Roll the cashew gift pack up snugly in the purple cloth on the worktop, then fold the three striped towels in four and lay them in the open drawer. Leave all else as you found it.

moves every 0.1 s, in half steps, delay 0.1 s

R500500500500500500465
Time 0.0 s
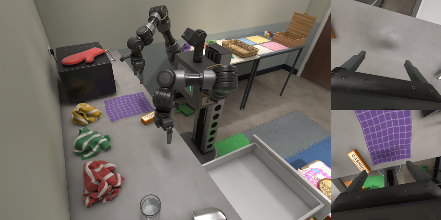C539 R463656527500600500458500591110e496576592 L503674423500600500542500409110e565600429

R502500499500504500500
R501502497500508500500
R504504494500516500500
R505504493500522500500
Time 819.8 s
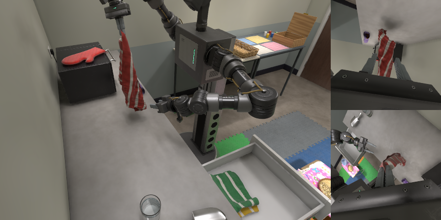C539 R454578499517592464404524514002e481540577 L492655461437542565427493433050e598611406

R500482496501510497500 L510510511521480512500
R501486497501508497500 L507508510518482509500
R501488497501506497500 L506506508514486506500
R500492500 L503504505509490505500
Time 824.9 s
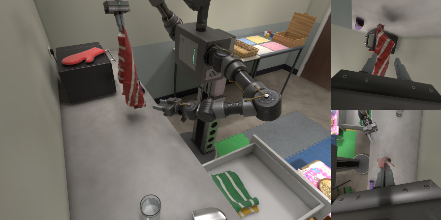C539 R454573497517592464428486432002e483536581 L494657464423526558439500420050e605616407

R501500502494466514500
R501500502494466514500
R499498503494466514500
R498498501493466512500
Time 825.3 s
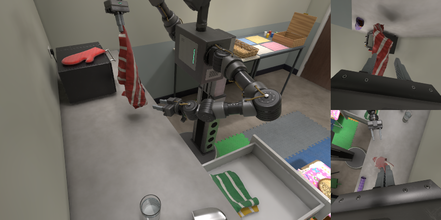C539 R454573497517591463445478420002e483536582 L494657464423526558439500420050e605616407

R500498500493466512500
R500500500494466514500
R501500502494468514500
R501500502494468514500
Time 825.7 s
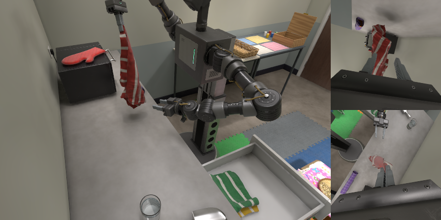C539 R454573497517591463467470410002e482536583 L494657464423526558439500420050e605616407

R501500502493466512500
R500500500493466512500
R500500500493466512500
R500500500494466514500
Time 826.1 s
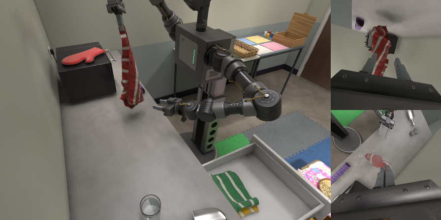C539 R454573498517591463491464407002e482535584 L494657464423526558439500420050e605616407

R500498500494466514500
R501498502494468514500
R501500502494468514500
R501500502493466512500
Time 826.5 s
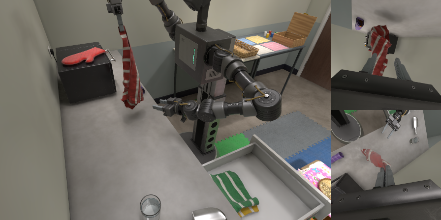C539 R454573497517591463519460410002e482535585 L494657464423526558439500420050e605616407

R498500501495466512500
R498500501495466512500
R500500500494466514500
R500500500494466514500
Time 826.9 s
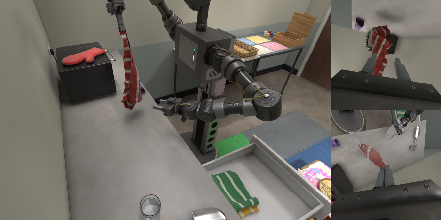C539 R454573498517591463543459419002e482535585 L494657464423526558439500420050e605616407

R501498502494468514500
R501500502493468512500
R500500500493466512500
R500500500494466514500
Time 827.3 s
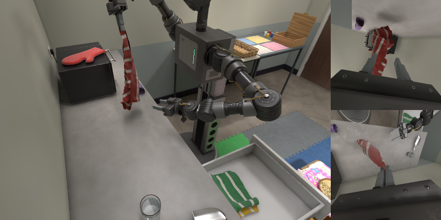C539 R454573497517591463562461431002e482535585 L494657464423526558439500420050e605616407

R500500500494466514500
R501498502494466514500
R501498502495466512500
R501500502495468512500
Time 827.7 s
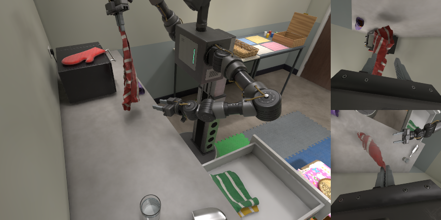C539 R454573497517591463581466453002e482535585 L494657464423526558439500420050e605616407

R498500501494468514500
R500500500494466514500
R502498499493466512500
R500500500495470512500
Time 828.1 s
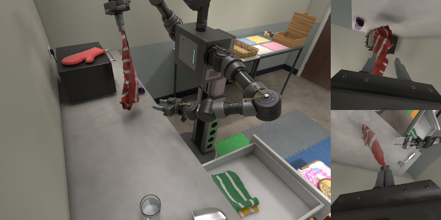C539 R454573498517591463593472474002e482536584 L494657464423526558439500420050e605616407

R498500501495476509500
R499500503497482508500
R501500502498488505500
R503498501497492504500
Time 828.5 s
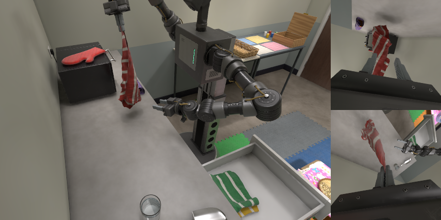C539 R453573498517591463597478491002e481536584 L494657464423526558439500420050e605616407

hold
hold
R498500501
hold
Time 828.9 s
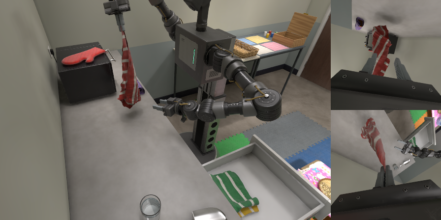C539 R454573498517591463598480495002e481536584 L494657464423526558439500420050e605616407

hold
hold
hold
hold
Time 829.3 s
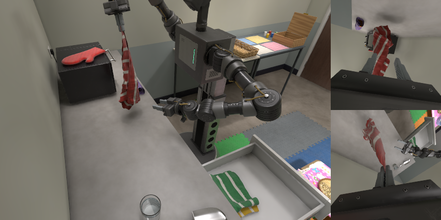C539 R454573497517591463598480495002e481536584 L494657464423526558439500420050e605616407

hold
hold
hold
hold
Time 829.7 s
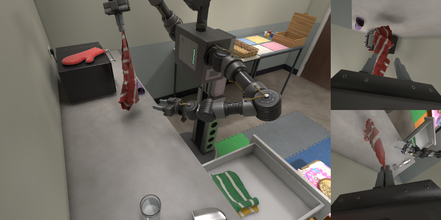C539 R454573497517591463598480495002e481536584 L494657464423526558439500420050e605616407

hold
hold
hold
hold
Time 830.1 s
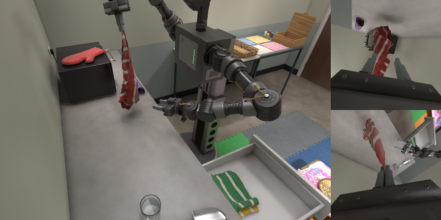C539 R454573497517591463598480495002e481536584 L494657464423526558439500420050e605616407

hold
hold
hold
hold
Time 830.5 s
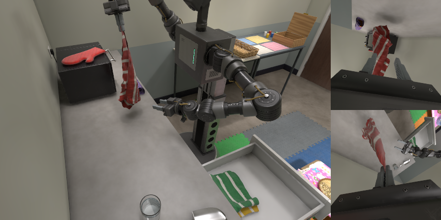C539 R454573497517591463598480495002e481536584 L494657464423526558439500420050e605616407

hold
hold
hold
R500500500501496502500
R500500500499492503500
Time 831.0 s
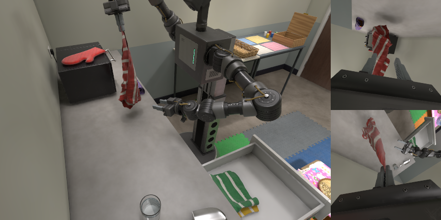C539 R454573497517591463598480495002e481536584 L494657464423526558439500420050e605616407

R500500500498486505500
R501498502495480509500
R501498502495474512500
R501498502495472512500e494508492
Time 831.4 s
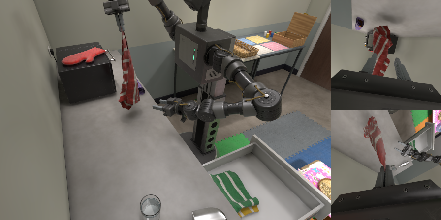C539 R454573497517591463599484506002e481536584 L494657464423526558439500420050e605616407

R500500500495470512500
R500502500495468512500
R498502501495468512500
R500500500493468512500e498500501
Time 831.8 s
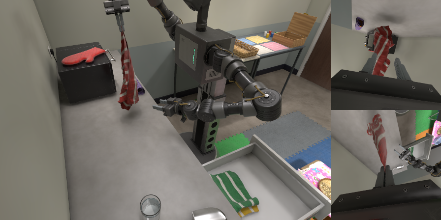C539 R454573497517592463596493527002e480538582 L494657464423526558439500420050e605616407

R501498502493468512500
R501498502493468512500e502496504
R501498502495470512500
R500500500495470513500
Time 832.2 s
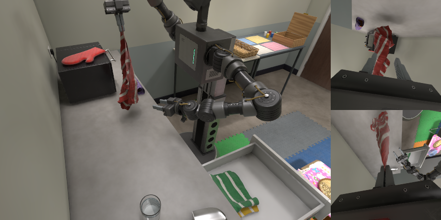C539 R454573498517591463589502545002e479538582 L494657464423526558439500420050e605616407

R500500500495468513500e502500499
R500500500495468512500
R501498502493468512500
R499500503493470512500e501498502
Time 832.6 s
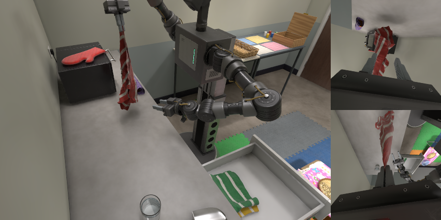C539 R454573497517591463575512565002e479538582 L494657464423526558439500420050e605616407

R500500500495470512500
R500500500495468512500e501500502
R500500500495468513500
R501498502494470514500
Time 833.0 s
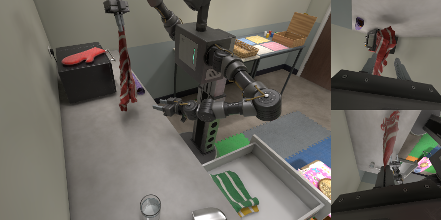C539 R454573497518591463558521579002e479538582 L494657464423526558439500420050e605616407

R501498502495474512500
R501498502495478509500
R500500500496482506500e500500500
R500500500498486505500
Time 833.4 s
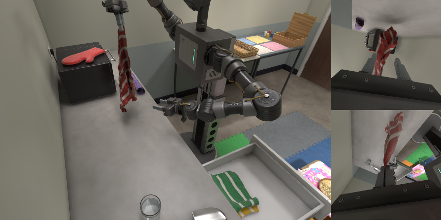C539 R454573498517591463542527587002e479538582 L494657464423526558439500420050e605616407

R500500500
hold
hold
hold
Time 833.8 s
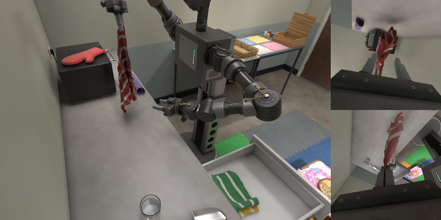C539 R454573497517592463537528588002e480538582 L494657464423526558439500420050e605616407

hold
hold
hold
hold
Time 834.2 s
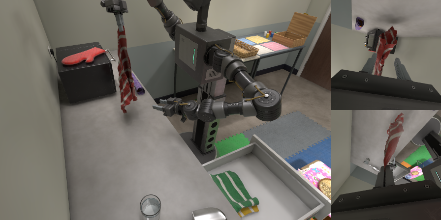C539 R454573497517592463538528588002e480538582 L494657464423526558439500420050e605616407

hold
hold
hold
hold
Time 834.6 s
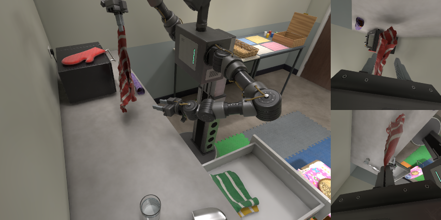C539 R454573497517592463538528588002e480538582 L494657464423526558439500420050e605616407

hold
hold
hold
hold
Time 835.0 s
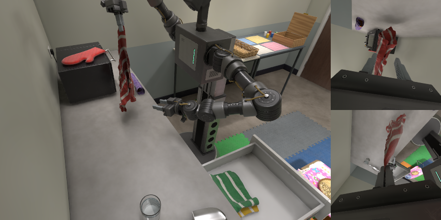C539 R454573497517592463538528588002e480538582 L494657464423526558439500420050e605616407

hold
hold
hold
hold
hold
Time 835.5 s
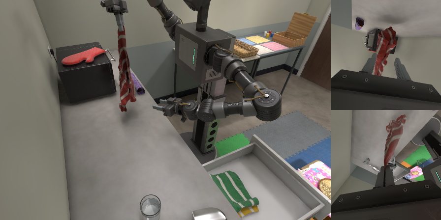C539 R454573497517592463538528588002e480538582 L494657464423526558439500420050e605616407

hold
hold
hold
hold
